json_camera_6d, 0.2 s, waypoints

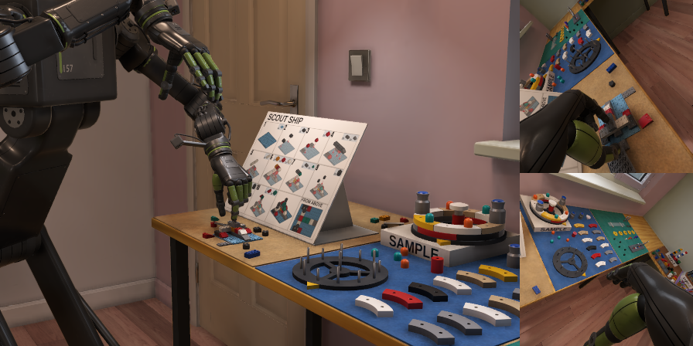R -132 -148 1250, 1 98 17, 91 7 -41, 96, tips 15 -12 123, 21 106 124, 4 106 125, -13 107 122, -28 104 102. L -75 95 1575, 1 99 17, -56 -14 82, 23, tips 15 -21 124, 15 -73 125, 6 -44 74, -10 -40 66, -21 -40 59. Base. Camera 416, -1 -98 -17
{"right": {"position": [-0.132, -0.148, 1.250], "rotation": [0.419, -0.161, 0.894, 0.908, 0.069, -0.413], "gripper": 0.096, "thumb": [0.015, -0.012, 0.123], "index": [0.021, 0.106, 0.124], "middle": [0.004, 0.106, 0.125], "ring": [-0.013, 0.107, 0.122], "little": [-0.028, 0.104, 0.102]}, "left": {"position": [-0.075, 0.095, 1.575], "rotation": [-0.831, 0.104, -0.547, -0.556, -0.135, 0.820], "gripper": 0.023, "thumb": [0.015, -0.021, 0.124], "index": [0.015, -0.073, 0.125], "middle": [0.006, -0.044, 0.074], "ring": [-0.010, -0.040, 0.066], "little": [-0.021, -0.040, 0.059]}, "base": [0.000, 0.000, 0.000]}

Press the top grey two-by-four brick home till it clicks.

{"right": {"position": [-0.132, -0.148, 1.250], "rotation": [0.419, -0.160, 0.894, 0.908, 0.069, -0.413], "gripper": 0.096, "thumb": [0.015, -0.012, 0.123], "index": [0.021, 0.106, 0.124], "middle": [0.004, 0.106, 0.125], "ring": [-0.013, 0.107, 0.122], "little": [-0.028, 0.104, 0.102]}, "left": {"position": [-0.078, 0.108, 1.581], "rotation": [-0.831, 0.104, -0.547, -0.556, -0.135, 0.820], "gripper": 0.023, "thumb": [0.015, -0.021, 0.124], "index": [0.015, -0.072, 0.125], "middle": [0.006, -0.044, 0.074], "ring": [-0.010, -0.040, 0.066], "little": [-0.021, -0.039, 0.060]}, "base": [0.000, 0.000, 0.000]}
